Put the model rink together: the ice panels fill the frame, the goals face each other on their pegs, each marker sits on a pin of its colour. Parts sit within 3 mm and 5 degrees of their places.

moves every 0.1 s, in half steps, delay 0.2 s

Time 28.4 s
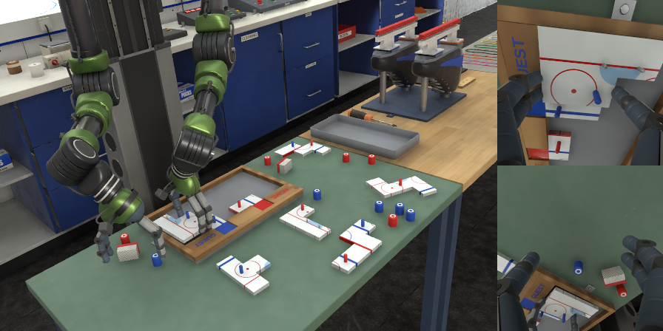C527 R425647449501600500400501509103t500439646i512559647m488560647e397580536 L449661498501600500430501571083t500548645i512448646m488448646e471571564

hold
L501498503499502502500
L502498501497502503500
L501502503496502500500
L501504503493500497500
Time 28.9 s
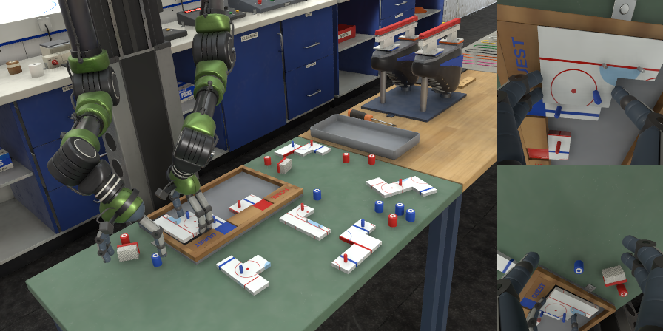C527 R425647449501600500400501509103t500439646i512559647m488560647e397580536 L449661498501600500430501571083t500548645i512448646m488448646e471571564

L499506504492500493500
L499506504490500492500
L499508504492500493500
L499506504492500493500
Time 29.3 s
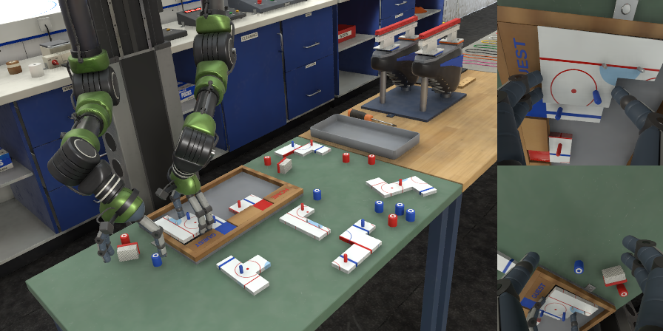C527 R426647449501600500400501509103t500439646i512559647m488560647e397580536 L449662497502600496430504572083t500548645i512448646m488448646e471572566

L499502502
L500500500
hold
hold
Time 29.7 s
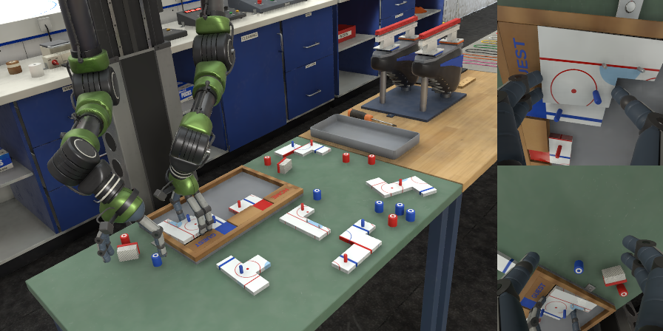C527 R425647449501600500400501509103t500439646i512559647m488560647e397580536 L449663498507599492431510571083t500548645i512448646m488448646e471573568

L499498502
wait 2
L499500502t500488499i500511500m500511500
Lt500499500i500500501m500500501
Lt500501500i500498500m500498500
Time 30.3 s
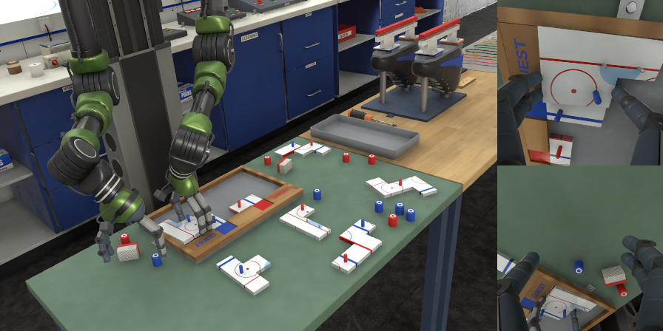C527 R426647449501600500400501509103t500439646i512559647m488560647e397580536 L449663497507599492431511571083t500548645i512448646m488448646e471573568

Lt500502500i500497500m500497500
Lt500503500i500497500m500497500
Lt500508500i500495500m500495500
L499494502i500498500m500498500
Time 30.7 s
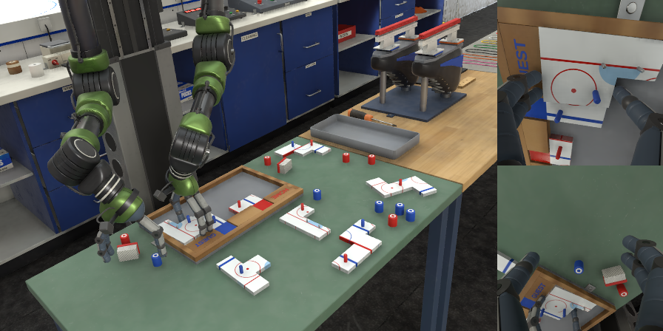C527 R425647449501600500400501509103t500439646i512559647m488560647e397580536 L449663497507599492431510571087t500550645i512445647m488445647e471573568

L499488504t500505501i500501500m500501500
L500478504i500502500m500502500
L500472504
L501472503
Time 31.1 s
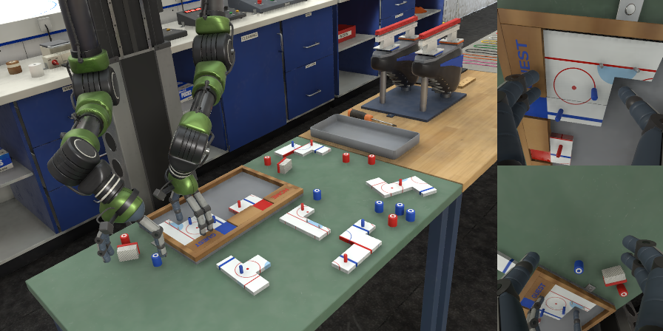C527 R425647449501600500400501509103t500439646i512559647m488560647e397580536 L449662497507599492431510571097t500558645i512443647m488443647e471573568

L499478502
L499486502
hold
hold
